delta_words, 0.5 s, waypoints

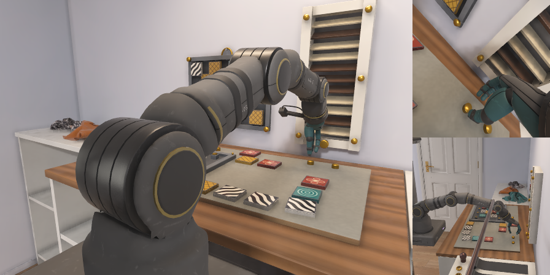R 321 213 802, 0 100 1, 55 -1 84, 31, tips 13 17 104, 18 61 105, 3 61 105. Base. Camera 270, 0 21 98, 100 1 0

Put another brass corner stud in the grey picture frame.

R left 1 down 27 close 1t500501500i500499500m500500500 B500500500
